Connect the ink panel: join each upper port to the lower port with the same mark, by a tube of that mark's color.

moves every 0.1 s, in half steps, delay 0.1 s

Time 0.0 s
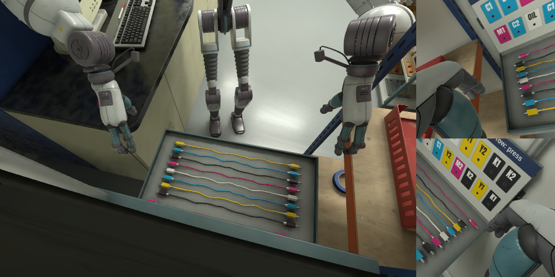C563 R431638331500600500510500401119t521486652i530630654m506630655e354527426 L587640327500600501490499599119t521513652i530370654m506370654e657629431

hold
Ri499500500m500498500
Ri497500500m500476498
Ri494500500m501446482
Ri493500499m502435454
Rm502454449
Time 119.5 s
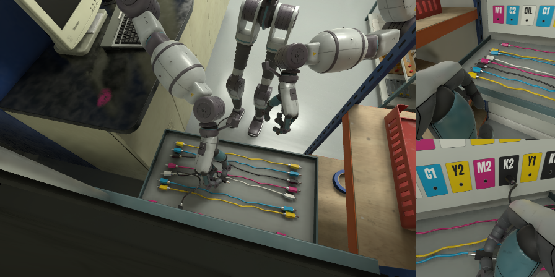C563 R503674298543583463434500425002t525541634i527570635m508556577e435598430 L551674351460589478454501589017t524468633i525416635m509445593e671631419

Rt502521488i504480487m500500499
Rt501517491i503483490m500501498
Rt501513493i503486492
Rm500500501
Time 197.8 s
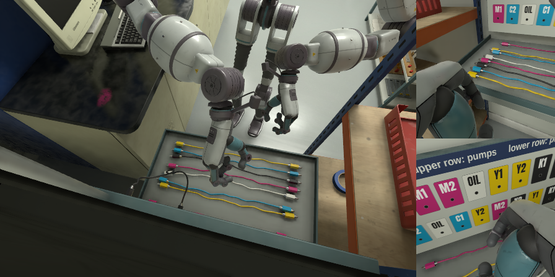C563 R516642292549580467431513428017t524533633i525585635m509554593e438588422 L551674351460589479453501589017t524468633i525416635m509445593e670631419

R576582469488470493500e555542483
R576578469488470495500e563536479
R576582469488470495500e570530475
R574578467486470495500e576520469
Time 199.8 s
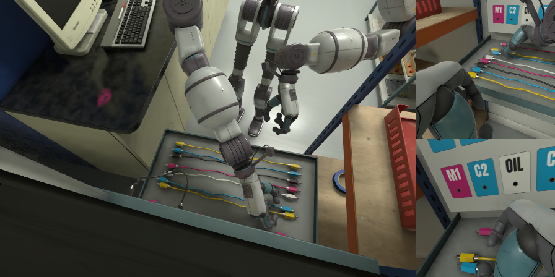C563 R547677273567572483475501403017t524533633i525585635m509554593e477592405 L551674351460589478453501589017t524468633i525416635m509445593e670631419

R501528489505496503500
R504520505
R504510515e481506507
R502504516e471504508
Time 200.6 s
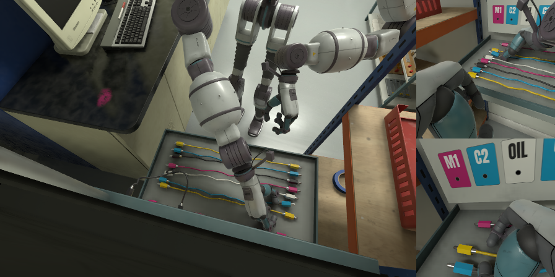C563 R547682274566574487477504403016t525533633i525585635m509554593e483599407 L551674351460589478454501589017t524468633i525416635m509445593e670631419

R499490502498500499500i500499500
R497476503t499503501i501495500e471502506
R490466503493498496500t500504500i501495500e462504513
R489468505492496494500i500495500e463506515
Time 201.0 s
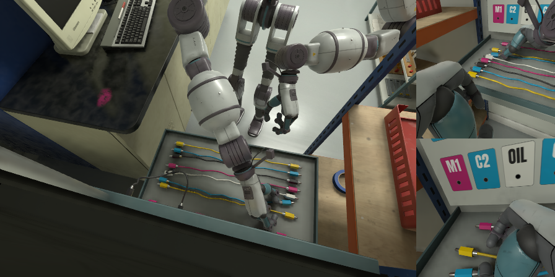C563 R547679274567573486477503403013t524534634i526582636m509554593e480599407 L551674351460589479454500589017t524468633i525416635m509445593e671631419

R493480504t500503500i500497500
R499492502i500498500
Rt500502500
Rt500499499i500498499m500500499
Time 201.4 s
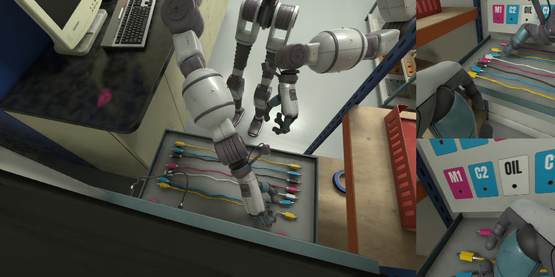C563 R546675274569571485478500402008t524538634i526578635m509554593e475599409 L551674351460589478454501589017t524468633i525416635m509445593e671631419

Rt500504497i501493497m500500497
Rt500499500i500499500m499500500
R500502500t500501501i500502501m500500501
R509508493500504500500
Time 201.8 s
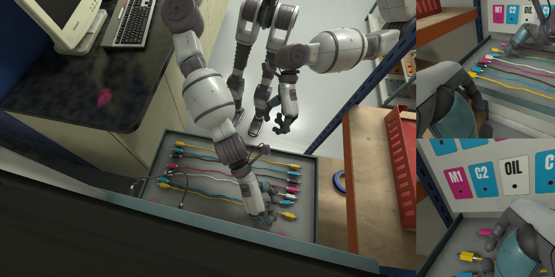C563 R546675274569571485478500402005t524539632i527574634m508554592e475599409 L551674351460589479454501589017t524468633i525416635m509445593e671631419

R515518487500508500500e532510495
R520526484498510501500e547520497
R517536487500510500500
R510528491500508500500
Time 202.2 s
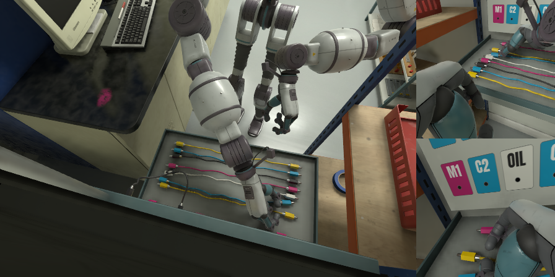C563 R549680272568571481473500404006t524540633i527577635m509554593e481602408 L551674351460589479453500589017t524468633i525416635m509445593e670631419

R501522496
R499512498
Rt499500500
hold
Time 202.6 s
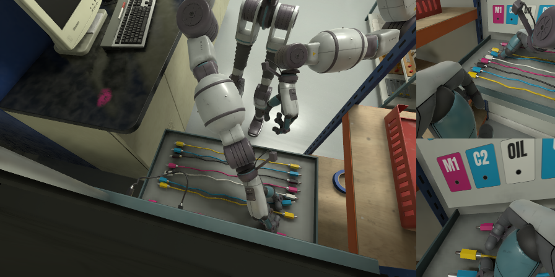C563 R550682271568571480471500404005t526540633i527577635m509554593e487603408 L551674352460589478454501589017t524468633i525416635m509445593e670631419

Rm499500500
Rt498500500i500499500
Rt498504500i500495500
hold
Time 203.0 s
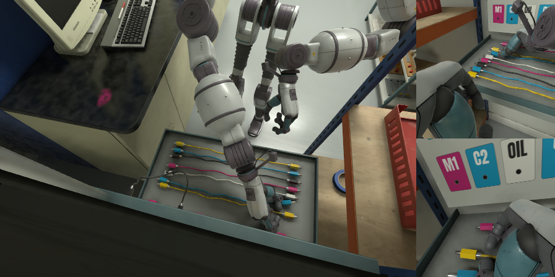C563 R550682271568571480471501404005t526540633i527576635m508554593e487603408 L551674352460589479454501589017t524468633i525416635m509445593e671631419

Ri500495500
Rt499498501i501495500
Ri501495500
Ri501495500
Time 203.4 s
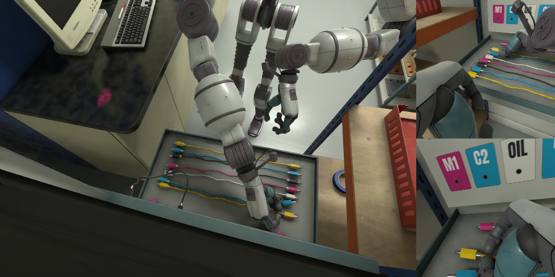C563 R550683271568571480471501404000t526542633i527570636m508554592e487603408 L551674351460589478454501589017t524468633i525416635m509445593e671631419

Ri500495500
Ri500495499
Ri500495499
Rt499507498i501495497m501500499
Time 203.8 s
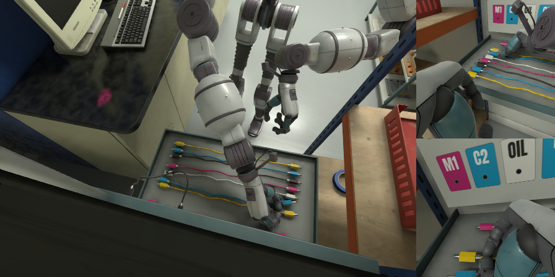C563 R550683271567571480471501404000t526542633i528564635m508554592e487603408 L551674351460589478454501589017t524468633i525416635m509445593e670631419

Rt500516493i502488492m501500497
Rt502525488i505481486m500500496
Rt502528485i505478483m500500496
Rt502527484i504477482m500500496
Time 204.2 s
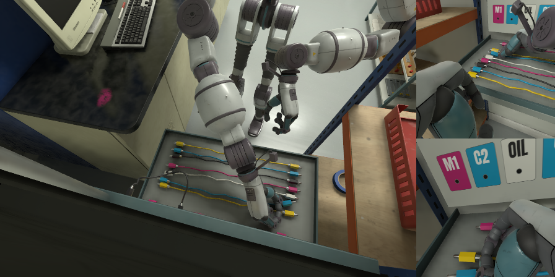C563 R550683271567571480471500404000t526545633i529562635m509554589e487604408 L551674351460589478454501589017t524468633i525416635m509445593e671631419

Rt503527483i506477481m500500496
R500498500t503527483i506476481m500500496
R500486500m500500496
R498472499m500500496
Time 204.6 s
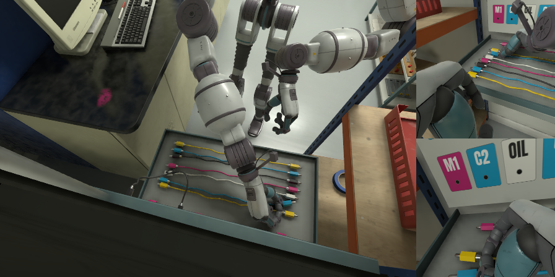C563 R550682271568571480471501404000t526545633i528562635m509554584e486603408 L551674351460589479454500589017t524468633i525416635m509445593e670631419

R498464499t503528483m500500496
R501472502i506476480m500501497
R501490504
Rm500501499
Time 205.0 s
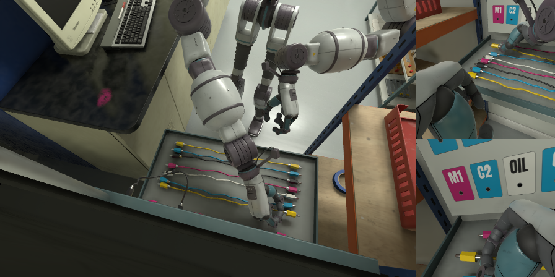C563 R550676271567571480471500404000t526546634i528563636m509555579e481600408 L551674351460589478454501589017t524468633i525416635m509445593e670631419

hold
hold
hold
R497496505501504498500
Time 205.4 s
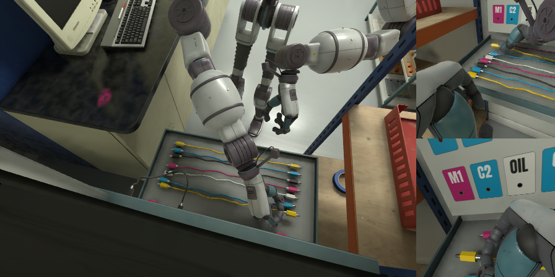C563 R550676271567571480471500404000t526546634i528563636m509556578e481600408 L551674351460589478454501589017t524468633i525416635m509445593e671631419

R494488510504508493500
R488478518507516488500
R484470523510524485500
R478462527512530482500
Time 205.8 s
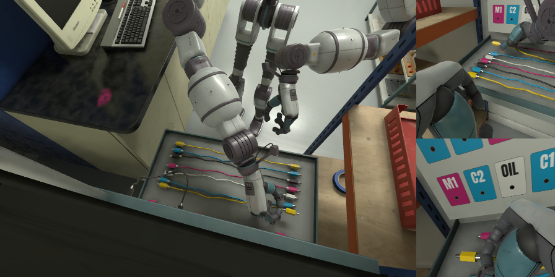C563 R548673273570568477463506407000t526546634i528563636m509556578e476602410 L551674351460589479454500589017t524468633i525416635m509445593e671631419

R476456527511532480500
R477458529511532480500e464538543
R479460529513532480500e471532537
R479458529513532480500e476530534
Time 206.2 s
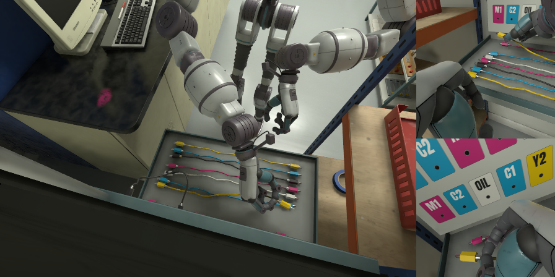C563 R543664279572561466445520419000t526546634i528563636m509556578e466611420 L551674351460589479454500589017t524468633i525416635m509445593e671631419

R477462529513532480500e482530532
R472466526514532482500
R468470521514530482500
R464482518513530480500
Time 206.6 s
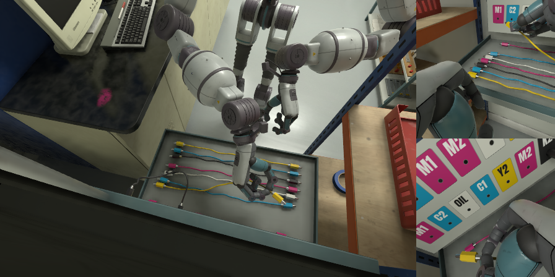C563 R537655284570555455432535436000t526546634i528563636m509556578e462617427 L551674351460589478454500589017t524468633i525416635m509445593e671631419

R457488516513532480500
R455490517513532480500e493514519
R454486515514532482500
R453492511514532482500
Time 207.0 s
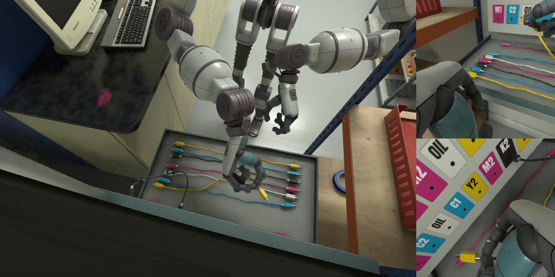C563 R527651287566549444426551457000t526546634i528563636m509556578e460621432 L551674351460589478454500589017t524468633i525416635m509445593e671631419

R454500506514532482500
R455508502513530480500
R458512497513532480500e510508499
R457518493514532482500e511504495
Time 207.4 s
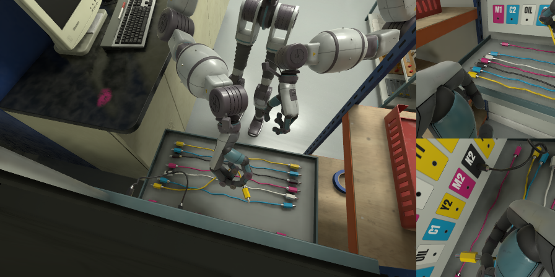C563 R517652288559546434427565479000t526546634i528563636m509556578e461624434 L551674351460589479454500589017t524468633i525416635m509445593e671631419

R458518489514532482500e516502491
R460518484512530482500
R467514478510526485500
R473510470509520489500
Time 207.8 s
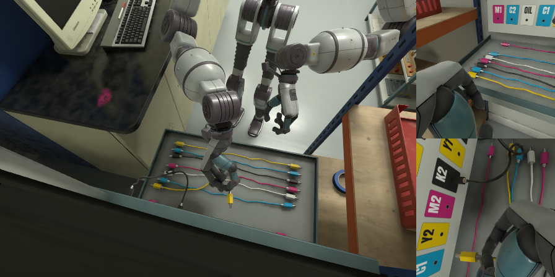C563 R508655285550545426434575501000t526546634i528563636m509556578e464625433 L551674351460589478453501589017t524468633i525416635m509445593e670631419

R484504463508516492500
R491500467505512495500
R496502478
R495502491502504499500
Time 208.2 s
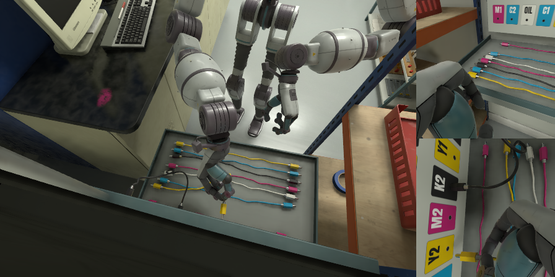C563 R505656278545546423440579511000t526546634i528563636m509556578e470622427 L551674351460589478453501589017t524468633i525416635m509445593e670631419

hold
hold
hold
R499500490496508501500
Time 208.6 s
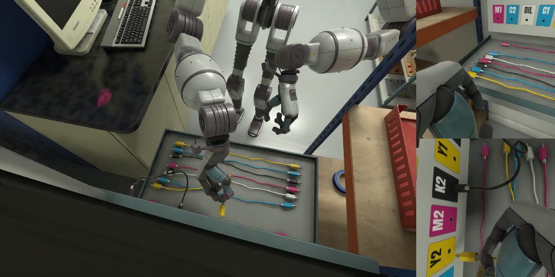C563 R504656277544546423440579513000t526546634i528563636m509556578e471621426 L551674351460589478454501589017t524468633i525416635m509445593e670631419

R495500483492516502500
R498500484494514502500
R497502490e504492493
R500502492e493486491
